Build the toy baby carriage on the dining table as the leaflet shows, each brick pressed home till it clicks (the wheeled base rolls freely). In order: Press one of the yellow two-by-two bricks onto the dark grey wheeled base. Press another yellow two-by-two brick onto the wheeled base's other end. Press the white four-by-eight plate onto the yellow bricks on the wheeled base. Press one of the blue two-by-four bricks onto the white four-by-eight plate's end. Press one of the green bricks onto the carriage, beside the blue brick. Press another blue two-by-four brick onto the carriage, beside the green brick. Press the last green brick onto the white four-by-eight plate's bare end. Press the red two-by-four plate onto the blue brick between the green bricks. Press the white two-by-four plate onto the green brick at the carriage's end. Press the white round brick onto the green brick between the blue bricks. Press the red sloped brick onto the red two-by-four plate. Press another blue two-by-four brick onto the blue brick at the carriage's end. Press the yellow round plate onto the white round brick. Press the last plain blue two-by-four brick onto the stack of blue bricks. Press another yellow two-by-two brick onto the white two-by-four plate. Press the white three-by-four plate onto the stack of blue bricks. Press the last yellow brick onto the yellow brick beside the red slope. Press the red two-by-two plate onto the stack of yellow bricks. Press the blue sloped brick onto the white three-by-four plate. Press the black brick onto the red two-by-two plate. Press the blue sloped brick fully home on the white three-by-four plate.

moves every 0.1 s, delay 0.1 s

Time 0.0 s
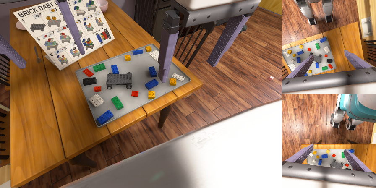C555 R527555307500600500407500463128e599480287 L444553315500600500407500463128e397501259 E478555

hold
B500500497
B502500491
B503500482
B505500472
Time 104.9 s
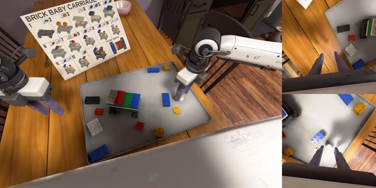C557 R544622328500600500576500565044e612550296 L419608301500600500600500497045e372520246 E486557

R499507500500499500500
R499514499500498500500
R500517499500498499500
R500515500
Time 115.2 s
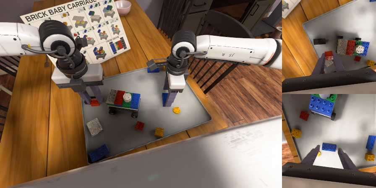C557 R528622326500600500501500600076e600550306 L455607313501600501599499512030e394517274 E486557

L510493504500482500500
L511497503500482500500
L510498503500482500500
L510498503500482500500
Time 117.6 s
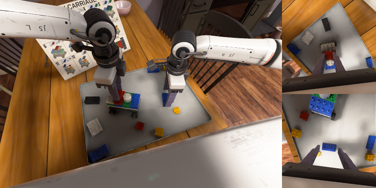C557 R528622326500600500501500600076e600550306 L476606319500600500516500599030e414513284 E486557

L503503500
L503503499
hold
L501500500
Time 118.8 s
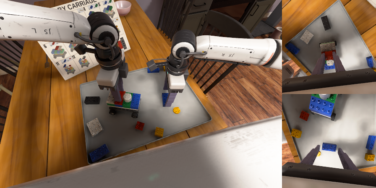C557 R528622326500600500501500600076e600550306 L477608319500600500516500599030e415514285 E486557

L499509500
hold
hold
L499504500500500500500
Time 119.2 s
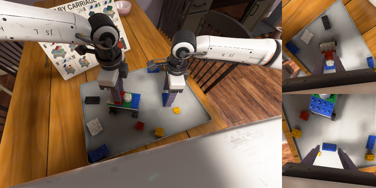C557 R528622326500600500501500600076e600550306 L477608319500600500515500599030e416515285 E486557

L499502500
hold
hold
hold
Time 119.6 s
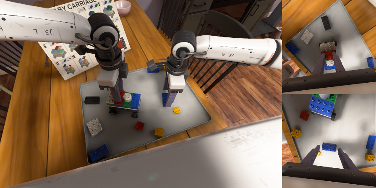C557 R528622326500600500501500600076e600550306 L477608319500600500515500599030e416515285 E486557

L500500500
hold
hold
hold
R500507500 L500500500500500500514
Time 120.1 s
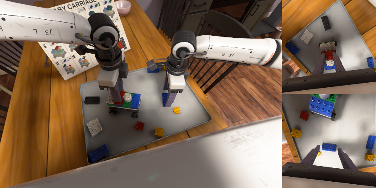C557 R528622326500600500501500600076e600550306 L477608319500600500515500599030e416515285 E486557

R500514501
R500517500500499500500
R500515500
R500509500
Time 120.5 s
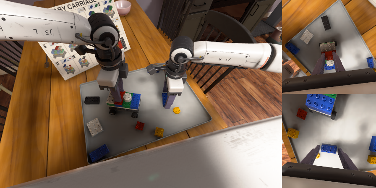C557 R528628326500600500500500600076e599552305 L477608319500600500515500599039e416515285 E486557

hold
hold
R500500500500500500460
R500500500500500500460
R500500500500500500460
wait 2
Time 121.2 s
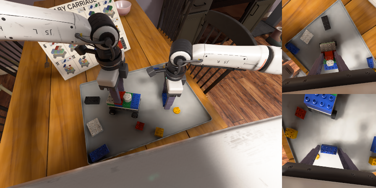C557 R528629326500600500500500600068e599553305 L477608319500600500515500599044e416515285 E486557

R500500500500500500490
R500500500500500500490 L500499500500500500532
R500500500500500500490 L500493500
L499486500
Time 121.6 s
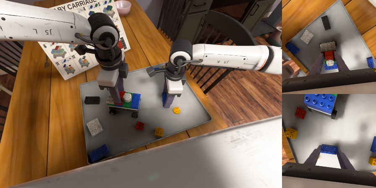C557 R528629326500600500500500600062e599553305 L477608319500600500515500599044e416515285 E486557

L499477498500501500500
R500499500 L498472493500503500500
R500492500 L494478482500509500500
R498484499 L490488471500514500500
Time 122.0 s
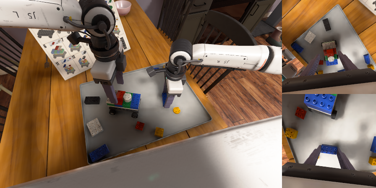C557 R528628326500600500500500600062e599552305 L476597315500600500522500598076e412508281 E486557

R491475497500501500500 L488497466500517500500
R482469495500503500500 L488502465500517500500
R471469491500504500500 L488510464499517500500
R463471488500505500500 L487517464499517500500
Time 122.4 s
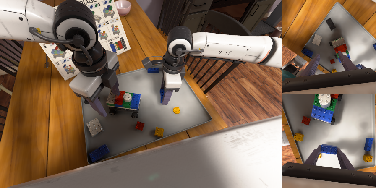C557 R520615324500600500504500600062e594549309 L471598300500600500546499589076e403507276 E486557

R459472487500505499500 L488524465500517500500
R458473487500505500500 L488529465500517500500
R459475487500505500500 L488530464499518501500
R463480489500505500500 L488530464499518501500e493512499
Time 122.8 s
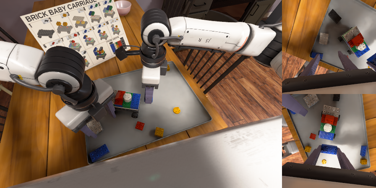C557 R502604318501600500511500599062e576546317 L466609284500600500568500574076e397512274 E486557

R474494492 L489528467500516500500e494512499
R486509495500502501500 L490525470500514500500e493513499
R495516498 L493519477499511500500e496511500
R499515499 L495513485499507500500
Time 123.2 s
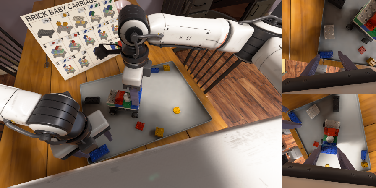C557 R495604316500600500515500599062e569546318 L462619272500600500581500559076e395516274 E486557

R500509501 L497506493500504500500
L499502497
hold
hold
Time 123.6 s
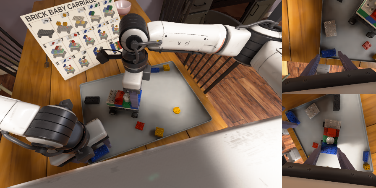C557 R495607316500600500515500599062e569549318 L461622269500600500584500554076e394518274 E486557

R499502500
R497503500
R497503500
R498501500
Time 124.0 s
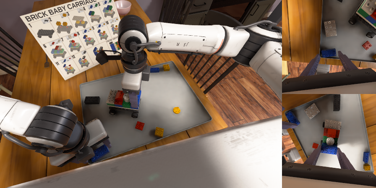C557 R494608316500600500515500599062e569549318 L461622269500600500584500555076e394518274 E486557

R499501500
R499500501
R499501501
R500502500
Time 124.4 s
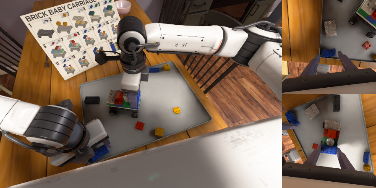C557 R493608316500600500515500599062e568549318 L461622269500600500584500555076e394518274 E486557

R501503500
R501504500
R501507500499500499500
R501510499
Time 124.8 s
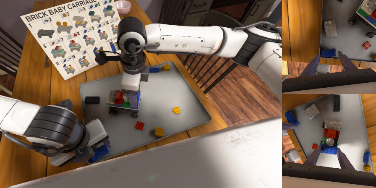C557 R493609316500600500515500599062e568549318 L461622269500600500584500555076e394518274 E486557

R501512499499500499500
R501513499
R502512499 L500500501
R502511499
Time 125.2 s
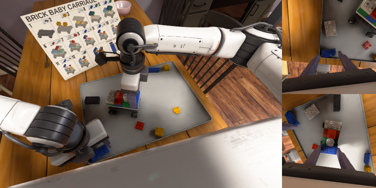C557 R493610317500600499515501599062e567550318 L460622270500600500584500555076e394519274 E486557

R502507499
R502503499500500500500
R502502500
hold
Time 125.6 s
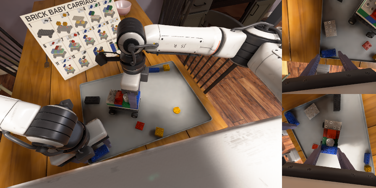C557 R493609316500600499515500599062e568550317 L461622269500600500584500555076e394518274 E486557

hold
hold
R500500500
hold
hold
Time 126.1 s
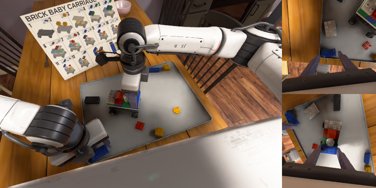C557 R493610316500600499515501599062e568550317 L461622269500600500584500555076e394518274 E486557

hold
R500500500500500500514
hold
hold
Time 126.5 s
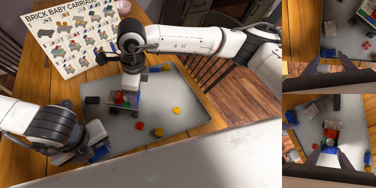C557 R493610316500600499515501599063e568550317 L461622269500600500584500555076e394518274 E486557

hold
R500497500
R500490500
R501481500
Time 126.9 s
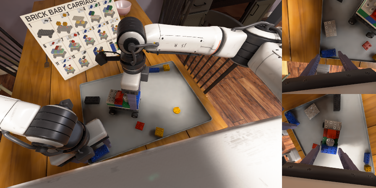C557 R493609316500600499515501599076e568550317 L461622269500600500584500555076e394518274 E486557

R504473499500499500500
R514474499501496500500e513477502
R532490498500491500500e533481497
R545508497500488500468
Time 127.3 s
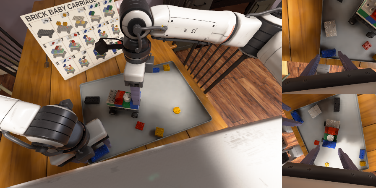C557 R498598316500600501511499599076e570543318 L461622269500600500584500555076e395518274 E486557

R548522497499487500500
R547529497499487500500
R546531497500488499500
R545530497500488499500
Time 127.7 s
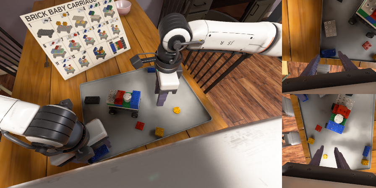C557 R518608315500600500491500600044e591544312 L461621269500600500584500555076e394518274 E486557

R542528498500488500500
R537525498500490500500
R527518498500493499500
R517511499500496499500
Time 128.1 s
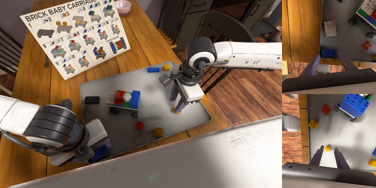C557 R536620313500600500475500597044e608546300 L460621269500600500584500555076e394518274 E486557

R508505500500498500500
hold
hold
hold
hold
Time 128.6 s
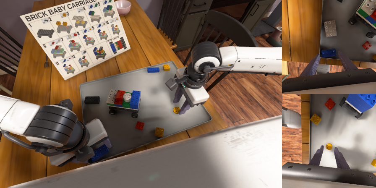C557 R539622313500600500472500596044e612546297 L461621269500600500584500555076e394518274 E486557

R500507501500501500500
R500515501500502500500
R500519500
R500518499
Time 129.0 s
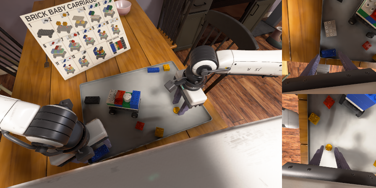C557 R539626314500600500474500597044e611547297 L461621269500600500584500555076e394518274 E486557

R500511500500500500500
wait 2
R500500500500500500460
R500500500500500500460
R500500500500500500460
hold
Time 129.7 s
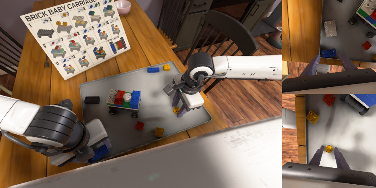C557 R539630313500600500474500597044e611549297 L461621269500600500584500555076e394518274 E486557

hold
R500500500500500500490
R500498500500500500490
R499491500500500500490
